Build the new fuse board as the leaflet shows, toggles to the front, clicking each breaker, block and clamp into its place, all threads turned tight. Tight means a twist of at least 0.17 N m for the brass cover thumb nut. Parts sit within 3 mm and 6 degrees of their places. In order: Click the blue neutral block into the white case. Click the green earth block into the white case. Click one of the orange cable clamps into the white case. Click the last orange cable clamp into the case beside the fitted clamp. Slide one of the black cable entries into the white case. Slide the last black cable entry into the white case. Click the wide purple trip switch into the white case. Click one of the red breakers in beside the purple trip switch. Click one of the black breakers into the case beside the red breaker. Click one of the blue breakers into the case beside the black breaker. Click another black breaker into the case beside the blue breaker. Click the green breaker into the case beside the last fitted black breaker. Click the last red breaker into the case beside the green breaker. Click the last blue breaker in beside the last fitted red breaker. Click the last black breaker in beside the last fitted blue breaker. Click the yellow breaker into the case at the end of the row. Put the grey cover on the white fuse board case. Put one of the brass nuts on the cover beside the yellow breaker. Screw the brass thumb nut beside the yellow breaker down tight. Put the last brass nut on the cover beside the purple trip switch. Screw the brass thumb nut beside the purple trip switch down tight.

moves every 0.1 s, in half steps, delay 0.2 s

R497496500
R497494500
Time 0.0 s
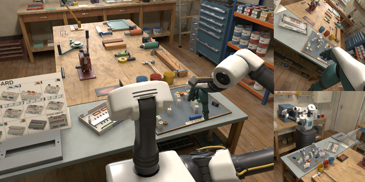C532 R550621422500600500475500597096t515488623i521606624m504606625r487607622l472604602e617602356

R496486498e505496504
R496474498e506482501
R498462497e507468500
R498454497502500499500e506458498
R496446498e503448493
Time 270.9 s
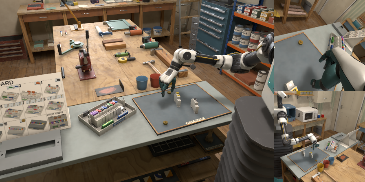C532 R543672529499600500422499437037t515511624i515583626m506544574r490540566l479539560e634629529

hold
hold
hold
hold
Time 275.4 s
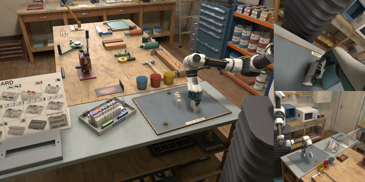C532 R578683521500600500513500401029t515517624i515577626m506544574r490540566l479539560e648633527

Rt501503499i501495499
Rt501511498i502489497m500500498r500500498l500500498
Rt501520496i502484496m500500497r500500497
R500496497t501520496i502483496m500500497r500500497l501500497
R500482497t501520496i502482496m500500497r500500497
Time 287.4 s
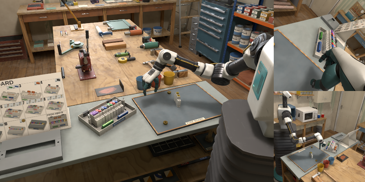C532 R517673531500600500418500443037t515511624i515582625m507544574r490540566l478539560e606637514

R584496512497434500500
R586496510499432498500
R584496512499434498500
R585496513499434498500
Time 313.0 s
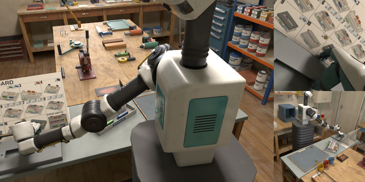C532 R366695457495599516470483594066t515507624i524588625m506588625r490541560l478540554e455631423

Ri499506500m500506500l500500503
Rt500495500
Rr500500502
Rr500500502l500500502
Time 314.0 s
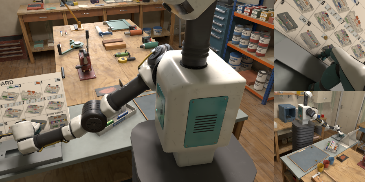C532 R366694457495599516470483594083t515498624i524596625m506596625r490541565l478540558e455631423

R503496500463500489500l501499501
R503500498469500490500
R503506498483500493500
R503508498
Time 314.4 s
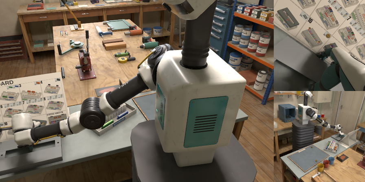C532 R367695457501600498469502595083t515498624i524596625m506596625r490540566l479539559e453629426

R503504498
R503500498
hold
Rm500501500
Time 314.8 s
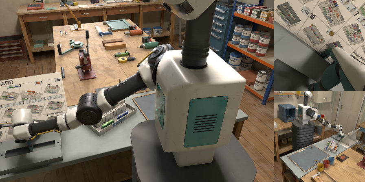C532 R367696456504599490470510595083t515498624i524596625m506595625r490540566l479539560e451625427

R503498498498500501500
R504494499
R503488500
R501482502
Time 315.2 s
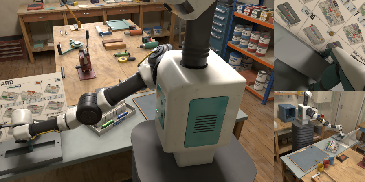C532 R367696456503599490470510595083t515498624i524596625m506596625r490540566l479539560e451625427

R500480503
R503486500
hold
hold
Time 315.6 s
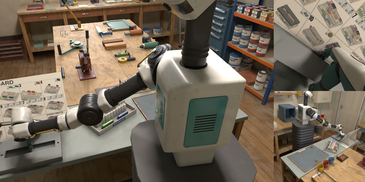C532 R366694457503599490470511595083t515498624i524596625m506596625r490540566l479539560e452627427

hold
Rt500512500i500488500m500488500
R502496499
Rt500502500i500501500m500499500
Rt500509501i500500501m500499500r500500499l500501499
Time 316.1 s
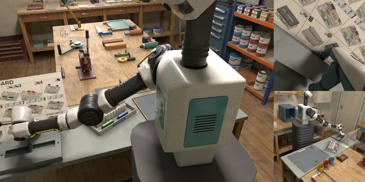C532 R366694457503599490470511595077t515501624i524592626m506593625r490540566l479539560e452627428

R503496498t501523499i499492500m500493499r500500497l500500498
Rt502535496i499483500m500485498l501500497
Rt502532495m500484498r500500497l501500497
Rt502534494i499482499m500481497r500500497
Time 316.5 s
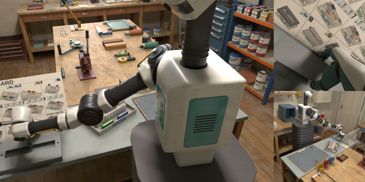C532 R366694457503599490470511595068t515507625i524590626m506590625r490540565l479539559e452627427

Rr500500497l500500498
Rr500500497l500500498
Rm499482497r500501497l500501498
hold
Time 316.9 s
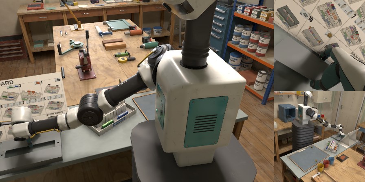C532 R366694457503599490470511595066t515508625i524589626m507589625r490540561l479539555e452627427

Rr500501498l500501498
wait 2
Rr500501499l500501499
hold
R504498499
Rr499501499
hold
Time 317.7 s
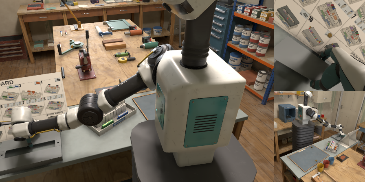C532 R366694457503599490469511595066t515508625i524588626m506588625r490542557l478541551e452627427

hold
R504484499
R505470497
R502460496
R502462496
R504476495t499482502i501505500m501506502r501498510l501498508
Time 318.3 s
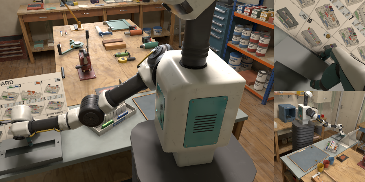C532 R366691457503599490470511595055t515515625i524585626m506585625r490542556l478542551e453628428

Ri501511500
Rt499476503
Ri500503500m500503500
hold
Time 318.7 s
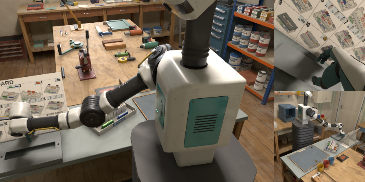C532 R367687456503599490470511595052t515515625i524582625m507582625r490540565l479539558e453629428

hold
Rt500493500i500506500m500507500
Rt500487500i500512500m500513500
Ri500511500m500511500
hold
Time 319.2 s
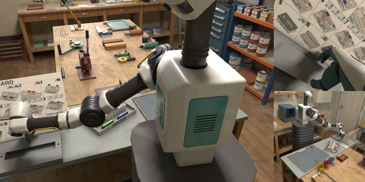C532 R367687457503599490470511595061t515509625i524585625m506585625r491540566l479539559e453629428

hold
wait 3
R505498497
R506504488
R508512484
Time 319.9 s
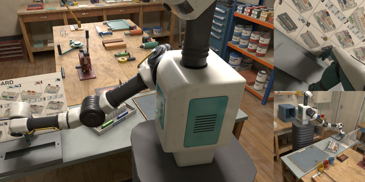C532 R367687457503599490470511595083t515498624i524596626m506596625r491540566l479539559e453629428

R506522488
R505528494
R503522498
R503514498
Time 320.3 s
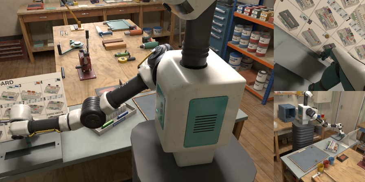C532 R367690455503599490470511595083t515498624i524596626m506596625r491540566l479539559e454630427

hold
hold
hold
Rt500508500i500492500m500492500
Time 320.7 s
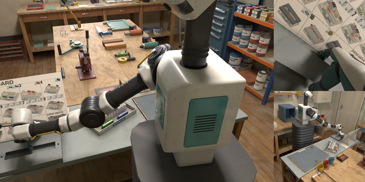C532 R367694455503599490470511595083t515498624i524596626m506596625r491540566l479539559e453629426

R502496499t500512500i500489500m500488500
Rt500508500i500494500m500494500
Rt500507500m500498500r500500499
Rt501520499i499493500m500493499r500500497l500500498
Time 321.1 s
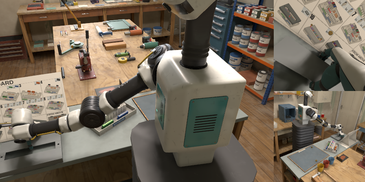C532 R367694455503599490470511595069t515505624i524588625m506588625r491540566l479539559e453629426

Rt502532497i499486500m500486498
Rt502530497r500500497l501500497
Rt502532495i499482499m499482497r500500497
Rl501500498
Rr499500497l500500498
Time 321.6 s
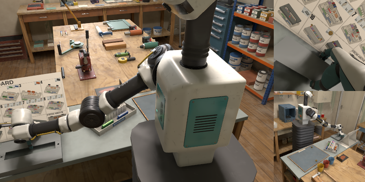C532 R367694454503599490470511595066t515507625i524588626m507588625r491540563l479540557e453629426

Rl500500498
R503494498r500500497l500500498
hold
Rr500501498l500501498
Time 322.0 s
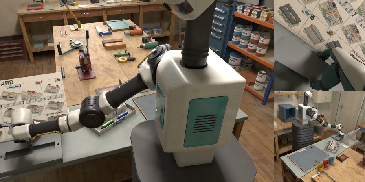C532 R367694455503599490469511595066t515507625i524588626m506588625r490540559l479540554e453629426

hold
hold
Rr500501499l500501499
hold
hold
Rr499502499
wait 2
R503490498
R503486498
R502480499
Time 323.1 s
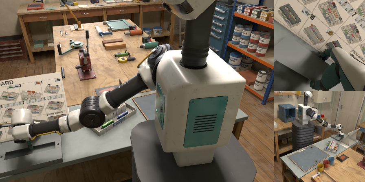C532 R367694455503599490469511595066t515507625i524588626m506588625r490543556l478542551e453629426

R502476499
R502468499
R504464499
R504470499
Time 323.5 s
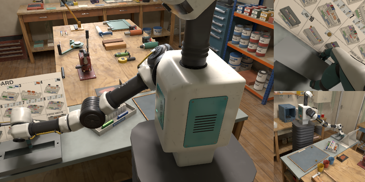C532 R367692454503599490469510595066t515507625i523588626m506588625r490543556l478542551e454629426

hold
hold
hold
hold
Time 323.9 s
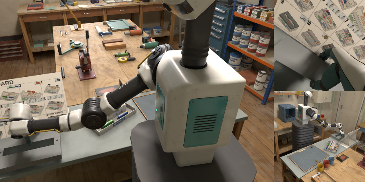C532 R367688455503599490469510595066t515507625i523588626m506588625r490543556l478542551e455631427

hold
R503476498
R502456496
R502434496
R507424495499498498500t500532495
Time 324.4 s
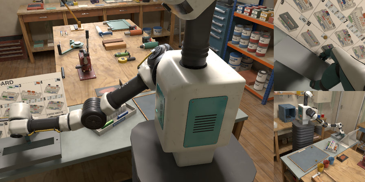C532 R367686454503599490470510595066t515507625i523588626m506588625r490543556l478542551e455631427

R520420503499492498500
R535430512500486500500
R556454527501480502500
R570474536501474502500
